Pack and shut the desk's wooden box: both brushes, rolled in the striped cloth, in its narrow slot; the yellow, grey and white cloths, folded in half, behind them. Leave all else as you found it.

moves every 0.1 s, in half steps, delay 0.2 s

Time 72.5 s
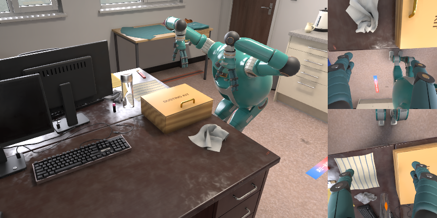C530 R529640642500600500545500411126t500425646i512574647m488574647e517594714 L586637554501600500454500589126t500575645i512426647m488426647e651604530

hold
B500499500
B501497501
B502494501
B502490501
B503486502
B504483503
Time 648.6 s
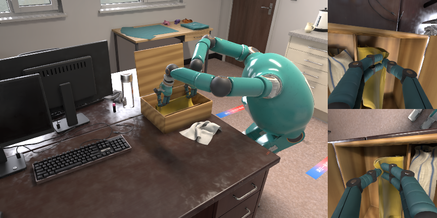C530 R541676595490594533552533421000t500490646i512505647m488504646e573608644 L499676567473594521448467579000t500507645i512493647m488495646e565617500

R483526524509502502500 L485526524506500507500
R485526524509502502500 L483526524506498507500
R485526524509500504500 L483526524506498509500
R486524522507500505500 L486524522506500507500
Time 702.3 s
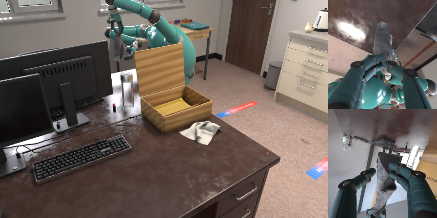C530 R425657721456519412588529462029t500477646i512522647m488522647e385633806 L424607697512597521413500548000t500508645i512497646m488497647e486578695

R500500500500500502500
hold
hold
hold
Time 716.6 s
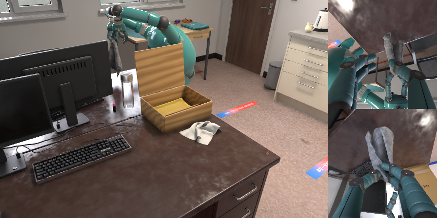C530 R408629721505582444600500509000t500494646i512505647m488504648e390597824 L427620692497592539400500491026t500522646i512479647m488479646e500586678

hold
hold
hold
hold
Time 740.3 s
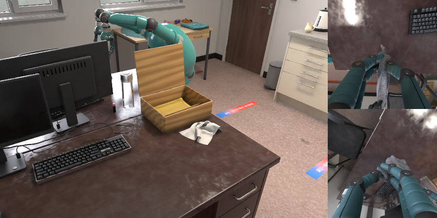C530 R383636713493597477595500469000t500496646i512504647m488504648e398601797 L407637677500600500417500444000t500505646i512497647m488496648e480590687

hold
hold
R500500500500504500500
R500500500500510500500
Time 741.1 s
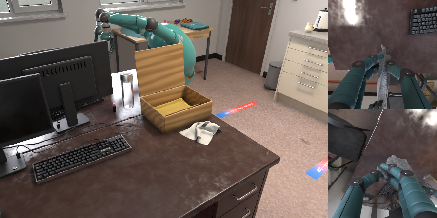C530 R383636713491597478592500462000t500495646i512504647m488504648e398600797 L407637677500600500417500444000t500505646i512497647m488496648e480590687

R498500502502528498500
R498500502503528497500
R500500500503530497500
R498500500503530497500
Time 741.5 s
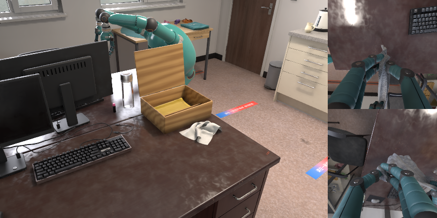C530 R383636714490598482583498444000t500496646i512504647m488504648e400600795 L407637677500600500417500444000t500505646i512497647m488496648e480590687

R498502502503528497500e513490485
R497500503503530497500
R497498503503530497500
R497500503503530497500
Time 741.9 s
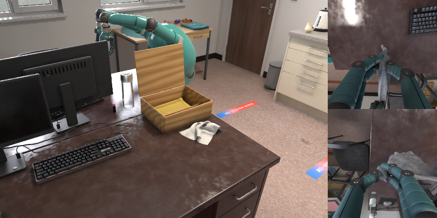C530 R383636714489598487568498427000t500496646i512505647m488504648e402599792 L407637677500600500417500444000t500505646i512497647m488496648e480590687

R495502503503530497500
R495502503505530497500
R495502503505530497500
R495502505504530499500
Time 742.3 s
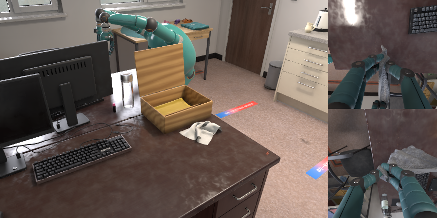C530 R383636714489599491551498414000t500496645i512505647m488505649e405599789 L407637678500600500417500445000t500505646i512497647m488496648e480590687

R495500505504526499500
R493500506504522499500
R493502506502518500500
R493502506502514500500
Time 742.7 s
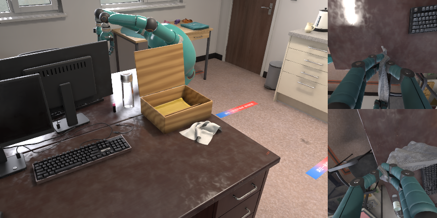C530 R384636714490599496533499406000t500496645i512505647m488506649e408599785 L407637678500600500417500445000t500505646i512497647m488496648e480590688

hold
hold
hold
hold
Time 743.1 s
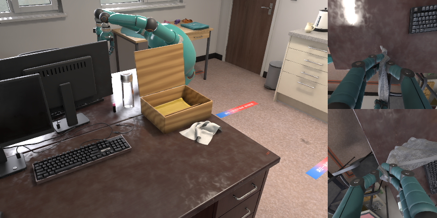C530 R384636714491600497526499404000t500496645i512505647m488506649e409600784 L407637678500600500417500445000t500505646i512497647m488496648e480590688

hold
hold
R495500505500506500500 L505500493500500500500
R497500505499512496500 L507500494502500502500
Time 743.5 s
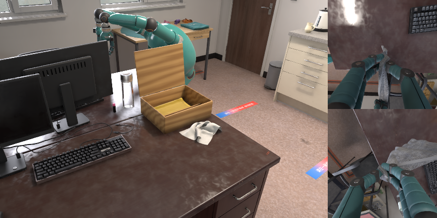C530 R384636714491600497526499404000t500496645i512505647m488506649e409600784 L407637678500600500417500445000t500505646i512497647m488496648e480590688

R499502504499518494500 L510500498507498505500
R503502503498524492500 L510500500510498506500
R507502503497528488500 L509500502510500506500
R507502503497532486500 L509500502512500508500
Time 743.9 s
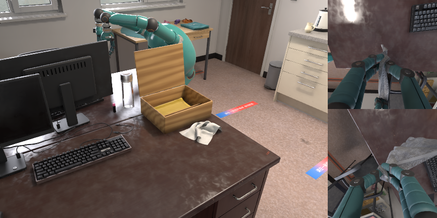C530 R384636713494600496517497402000t500496645i512505647m488506649e409600784 L408637679497600504417500444000t500505646i512497647m488496648e482590686

R507502503495534487500e492496508 L509500504514500509500
R509500502495534487500 L511500504514500509500
R507500505497534488500 L511500504510500506500
R506502507498534490500 L507500505507500505500
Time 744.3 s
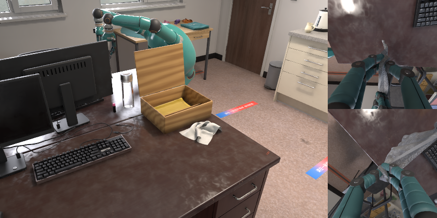C530 R387636713502600493493493400000t500496645i512505647m488505649e408600785 L409637680491599513417500445000t500505646i512497647m488496648e487591682

R504502507498534492500 L507498505505500503500
R503500505501536494500 L509498502505498503500
R505500505501536494500 L509498502
R505500505501536494500 L509500502502500502500
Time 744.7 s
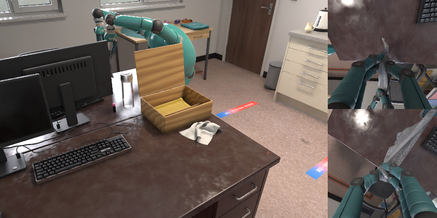C530 R389636714507599490468493405000t500496645i512506647m488505649e405600788 L411637682488598518417500445000t500505646i512496647m488496648e490591679

R504502507501536494500 L507500503502500502500
R504502507501536494500 L506498501504500501500
R503500505501536494500e494492518 L508498500505500503500
R501500506501536494500 L508500500
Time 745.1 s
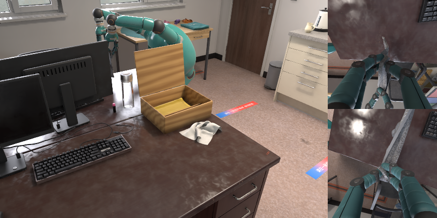C530 R390636715509599489444496417000t500496645i512506647m488505649e403600790 L412637683487597520417500444000t500505646i512496647m488496648e493592678

R502500508501536494500 L509498502502500502500
R502502508501536494500 L509498502502500502500
R502502508501536496500 L508498500503500503500
R504502507501536496500 L508498498505500503500
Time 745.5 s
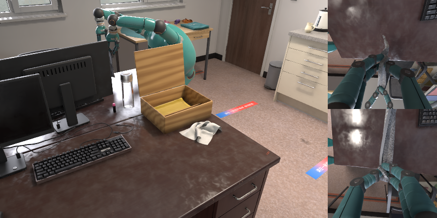C530 R392636716511598486424499435000t500496645i512506647m488505649e402598793 L413637684486596522417500445000t500505646i512496648m488496648e495592677

R502500508501536494500 L508498500
R502502508503536493500e497490515 L508500500
R502502508503534495500 L510500500
R502500508505534495500 L510500498
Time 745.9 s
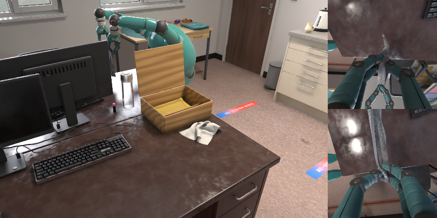C530 R393636716511598483410503457000t500496646i512506648m488504648e400598796 L414637685484596524417500445000t500505646i512496648m488496648e497592675

R502500508505536495500 L508498498
R502502508505536495500 L508498498
R502502510505536495500 L510498500
R502502510505536495500 L510500500
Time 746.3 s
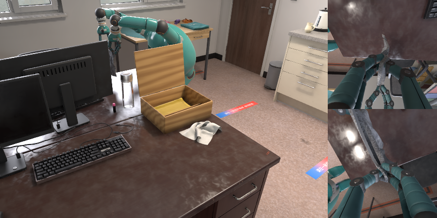C530 R395636717511598483402508482000t500496646i512506648m488504648e400596798 L416637686484596524417500445000t500505646i512496648m488496648e499592675

R502500510505536495500 L510500498
R502502510505536495500e502488510 L508500498
R502502510505536495500e503486512 L508498498
R502500510505534495500e500492510 L510498500
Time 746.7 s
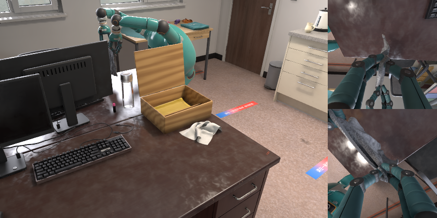C530 R396636718511598483401513509000t500496646i512506648m488503648e400595800 L417637687484596524417500445000t500505646i512496648m488496648e500592674

R502502510505534495500e500492508 L510498500
R502502510505534495500e502490508 L510500498
R502500508503530495500 L508498498
R505500503503526495500 L505500503e505510493
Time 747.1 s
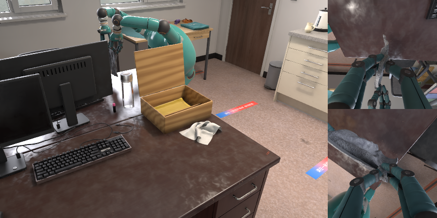C530 R397636720511598483408516535000t500496646i512506648m488503648e400592801 L419637687484596524417500445000t500505646i512496648m488496648e502591674

R502500502503520497500 L503500503
R502500502502514498500
hold
L500498502
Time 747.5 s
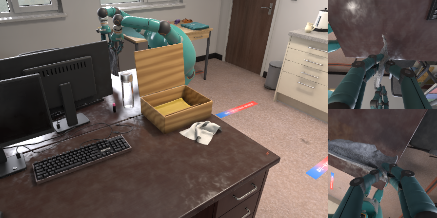C530 R398636721511598484416518551000t500496646i512506648m488503648e401591803 L420637687484596524417500445000t500505646i512496648m488496648e503593673

hold
hold
hold
hold
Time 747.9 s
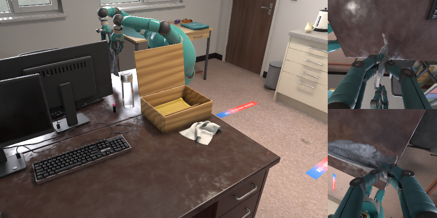C530 R398636721511598483417518553000t500496646i512506648m488503648e400591803 L420637688484596524417500445000t500505646i512496648m488496648e503592673

hold
hold
hold
hold
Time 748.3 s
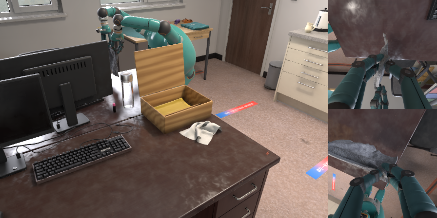C530 R398636721511598483417518552000t500496646i512506648m488503648e400591803 L420637688484596524417500445000t500505646i512496648m488496648e503592673

R506500501500502500500 L506500501
R513500503502506500500 L513500503
R520500508502510500500 L524500505498500498500
R529500510502512500500 L530500507
R536500512504516499500 L537500510495500497500e527512486
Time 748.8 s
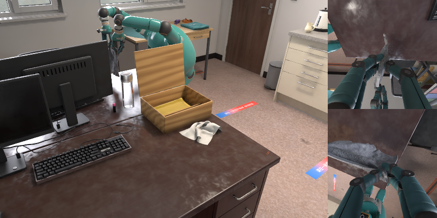C530 R400636721511598484419518555000t500496646i512506648m488503648e401590803 L422637688484596524417500445000t500505646i512496648m488496648e504592672

R540502513506518499500e498498509 L541500511495500497500e527516484
R540502515504518499500 L543502511495500495500e527514486
R538502516504518499500 L540500513495500495500
R539502518506518499500 L541500517495500495500
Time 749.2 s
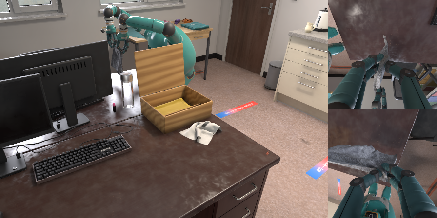C530 R408636724509599485426517565000t500496646i512506648m488503648e401588806 L430637690486597520417500444000t500505646i512496648m488496648e510594670

R539504520505518497500 L541500517495500497500
R539504520503516497500 L539502520495500497500e523512491
R537504520502514498500 L538502522495500495500
R537504520502514498500 L537504520495500495500
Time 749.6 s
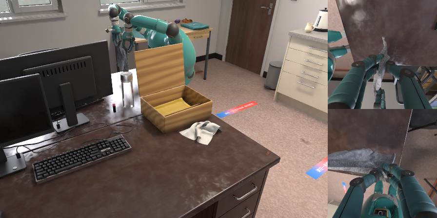C530 R416637728509599488436515575000t500496645i512506648m488503648e402586808 L439637694489598516417500444000t500505646i512496647m488496648e517595668

R538506522502514498500 L536506523495500497500
R536508525502514498500 L536510525495500497500
R534508525502512500500 L534510525495500495500e511508495
R532508522502512500500 L530508524497500495500e507510494
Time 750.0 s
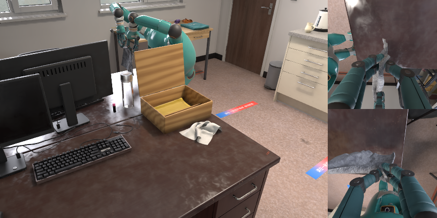C530 R425638733509599487444515582000t500496645i512506648m488503648e402583812 L448638698491599512417500444000t500505646i512496647m488496648e521596667

R525508519502510498500e507484515 L525508521497500497500
R518506514500506498500e514480515 L520506516
R513504511500504500500e517480511 L513504511500500498500
Re510488506 L505502505500500498500
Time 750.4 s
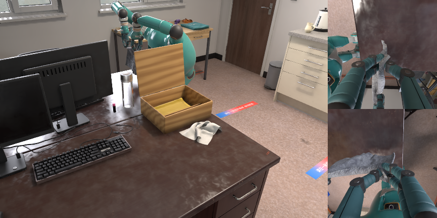C530 R431640738508599488451515586000t500496645i512506648m488503648e404580815 L454640703494599509417500444000t500505646i512496647m488496648e523597666

hold
hold
hold
R500500500500502500500
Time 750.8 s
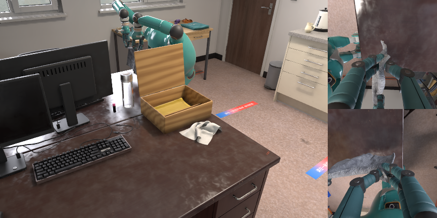C530 R432641739508599488452515587000t500496645i512506648m488503648e406577816 L455641704495599508417500444000t500505646i512496647m488496648e524597666

hold
hold
hold
hold
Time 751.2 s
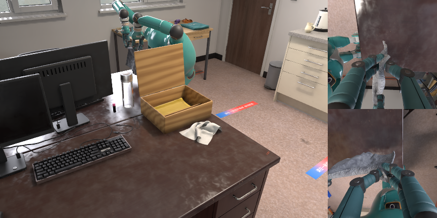C530 R432641739508599488453515587000t500496645i512506648m488503648e406577816 L455641704495599509417500444000t500505646i512496647m488496648e524597666

hold
hold
hold
hold
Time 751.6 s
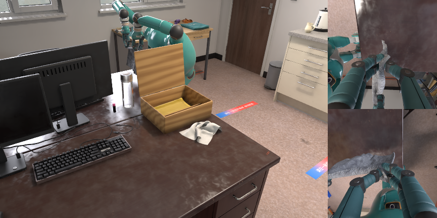C530 R432641739508599488453515587000t500496645i512506648m488503648e406577816 L455641704495599509417500444000t500505646i512496647m488496648e524597666

hold
hold
hold
R500506500 L500506498
R498512498 L495512497
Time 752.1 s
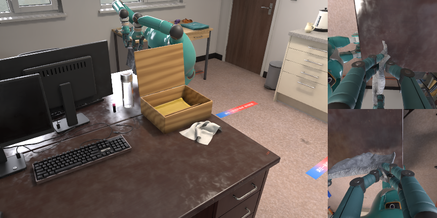C530 R432641739508599488453515587000t500496645i512506648m488503648e406577816 L455641704495599509417500444000t500505646i512496647m488496648e524597666

R493518495 L493520495
R488524492 L490526494
R486530491 L486532491
R483534489 L483536489
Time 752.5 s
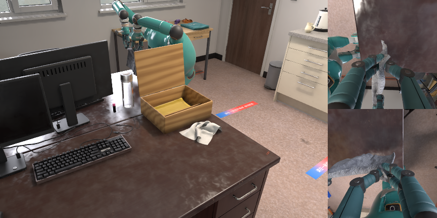C530 R432643738508599488453515587000t500496645i512506648m488503648e405578816 L454643704495599509417500444000t500505646i512496647m488496648e523598666

R481536488 L483536488
R478532486 L480534484498500500500
R480530484502502500500 L480532482
R481530480502504502500 L479530480
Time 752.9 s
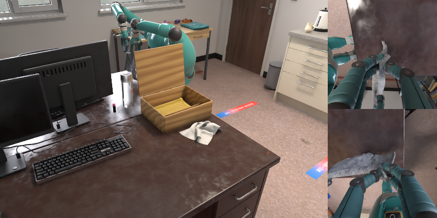C530 R428650736508599488453515587000t500496645i512506648m488503648e403582813 L451651701495599509417500444000t500505646i512497647m488496648e521601665

R479532478e501510477 L479528478
R478530476500502502500 L480528476498500498500
R480528476500504500500 L478530476
R478530476502504500500 L478530476
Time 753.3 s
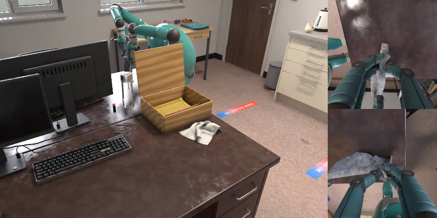C530 R423657732507599489455513588000t500496645i512506648m488503648e402585809 L446657697495600508417500444000t500505646i512497647m488496648e518603664

R478528474 L478528474e488504501
R480528474500502502500 L480528476498500500500
R480528476500504502500 L479528478
R481530478 L480528476498500498500
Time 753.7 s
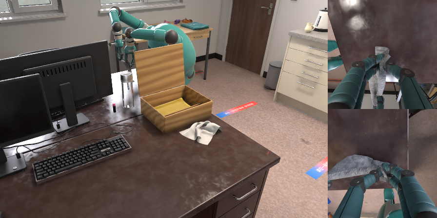C530 R418663726507599490456512589000t500496645i512506648m488503648e401590803 L442664692496600507417500444000t500505646i512497647m488496648e515605664

R481530478500502500500 L480530476498500498500
R480530476500502502500 L478530476
R480530476500504502500 L480530476498500498500
R480530476 L480530476
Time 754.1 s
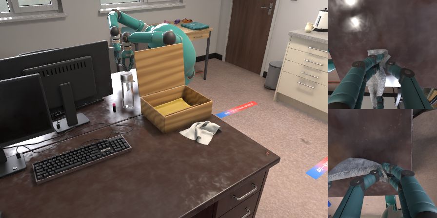C530 R414670721507599490458512590000t500496645i512506648m488503648e401595798 L437670686496600506417500444000t500505646i512497647m488496648e511607663

R478528476500502500500 L478530476498500498500
R478528476502502500500 L478526476
R478526476e508520473 L478526476498500500500
R478526476500504502500e508520473 L476526477496500501500
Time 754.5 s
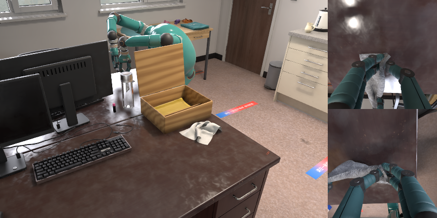C530 R409676716506599491460511591000t500496645i512506648m488503648e401600793 L433677681498600505417501444000t500505646i512497647m488496648e507610663

R476524477500504502500e507524476 L477526479
R476526477500504500500 L474524477498500498500
R474524477 L474524475
R472522476500502502500 L472522476498500498500
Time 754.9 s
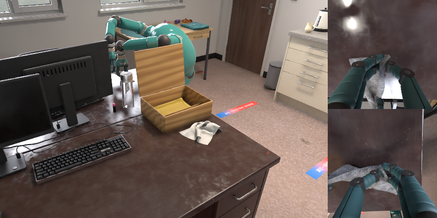C530 R404682710505600492462509592000t500496645i512506648m488503648e403606787 L428683676498600503417500444000t500505646i512497647m488496648e502613664

R472522476502504502500 L472522478
R472522478 L472522478498500498500
R472520476500504500500 L470520478496500499500
R472518476 L470518478
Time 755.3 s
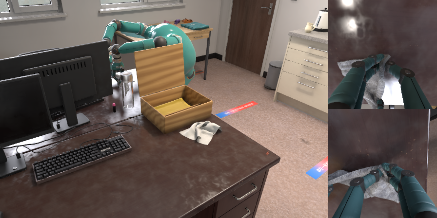C530 R398687705505600493464508593000t500496645i512506648m488503648e404613781 L422688671499600502417500445000t500505646i512497647m488496648e495617665

R475516481500502502500 L473518480
R478514484 L476514483
R483510488 L481508490
R488506492 L488506492
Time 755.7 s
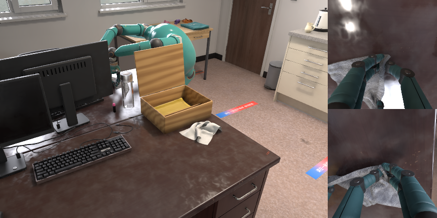C530 R392691700505600493466508594000t500496645i512506648m488503648e408621775 L415692666500600500417500445000t500505646i512497647m488496648e489620668

R493502495
R498500498
hold
hold
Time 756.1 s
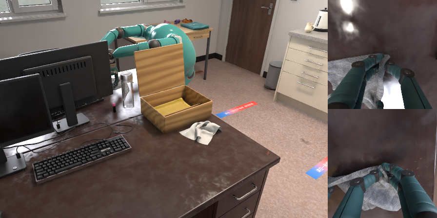C530 R389693698504600493466508594000t500496645i512506648m488503648e410626772 L412694664500600500417500445000t500505646i512497647m488496648e486622669

R498502500t500515492 L500502498t500483491i500514493
R498504498t500511494i500489495m500490494 L499504496t500487493i500510495m500511495
R498506498t500498498i500501497m500503497 L499506496t500501498i500498498m500498498
R496504499t500497500i500500499m500503499 L497506497t500502499i500498499m500498499
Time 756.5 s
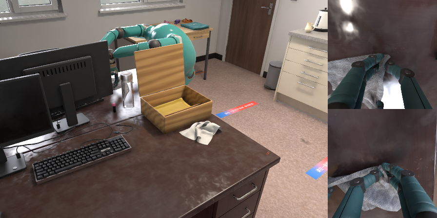C530 R389693698504600493466508594000t500496645i512506648m488503648e410626772 L412694664500600500417500445000t500505646i512497647m488496648e486622669

R496504499t500488500i500510499m500512499 L497506497500500498500t500511500i500489500m500489499
R498504500t500484501i500513500m500515500 L499504496t500515500i500485500m500485499
R498504500t500488501i500511500m500512500 Lm500488500
Rt500495500i500505500m500505500 L500502500t500505500i500494500m500494500
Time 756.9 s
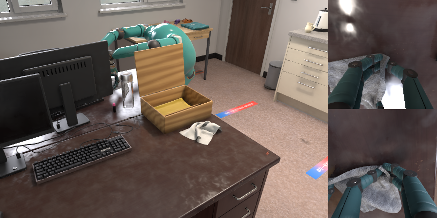C530 R388694698504600493466508594004t500489645i512510646m488510646e411627772 L412695663500600500417500445004t500511646i512491646m488491646e485623669

Rt500501500 Li500499500
Rt500501500i500499500m500499500 Lm500501500
Lt500499500i500501500
hold
R500498500 L500498500m500500501
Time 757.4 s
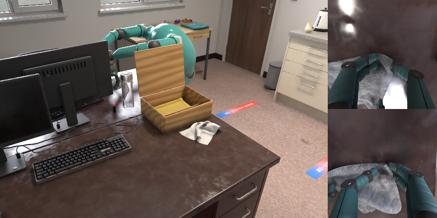C530 R388695698504600493466508594019t500481645i512517646m488518647e411627772 L412696663500600500417500445019t500519645i512482646m488483646e485623669

R498492500500498500500 L500490498
R496482501500496500500t500498500i500502500m500502500 L497482497t500502500i500498500m500498500
R492470500500496500500 L497470495
R490462500500494500500t500498500i500503500m500502500 L498462492t500502500i500498500m500498500
R493460504500486500500 L499460494e501476506
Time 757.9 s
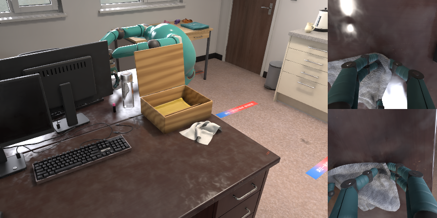C530 R387692698504600493465508593021t500480646i512518646m488518647e411627772 L412693662500600500417500445021t500519645i512482646m488482647e485623669

R495460507500480500500t500499500m500501500 L500460498t500501500i500499500m500498500
R496462509498474502500m500501500 L502460500m500499500
R498464511498468502500t500499500m500501500 L504464501t500501500i500499500m500499500
R502464510498466502500e495464513 L509466504
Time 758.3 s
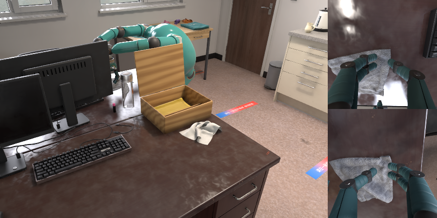C530 R386683699505600493454508588024t500479646i512520646m488520647e412624772 L411684661500600500417500445024t500521646i512480646m488480647e485618670

R503466512498466502500i500501500m500501500e492464518 L510466506t500501500i500499500m500499500
R505466515498466502500 L512468508
R506470517500466502500 L515470511
R508470517498466502500 L517470512
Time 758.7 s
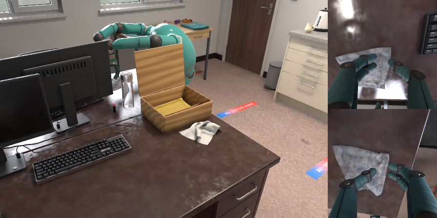C530 R386675702504600493433508573026t500478646i512521646m488521647e409616775 L413676662500600500417500445026t500522646i512479646m488479647e487614670

R512474518498466502500t500499500i500501500m500501500 L522474516t500501500i500499500m500499500
R513476520498466502500 L524476517
R517480523500466500500t500499500m500501500 L525478519i500499500
R520482524500466500500t500499500 L528482522
